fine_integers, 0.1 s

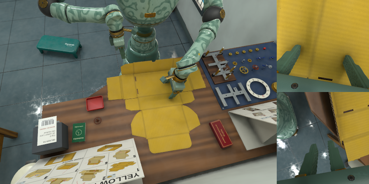R 317 -164 89, 22 13 -97, 97 0 23, 21. L 512 62 16, 0 -16 -99, -100 -2 0, 84. Base. Camera 867 -164 757, -43 7 -90, 12 99 2
31674,-16357,8917,21344,21778,3934,2088,51214,6164,1604,21554,-21230,1715,8439,0,0,0

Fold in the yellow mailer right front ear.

31840,-16360,8884,21356,21790,3918,2088,51008,6225,495,21372,-21346,1636,8491,8,20,-2
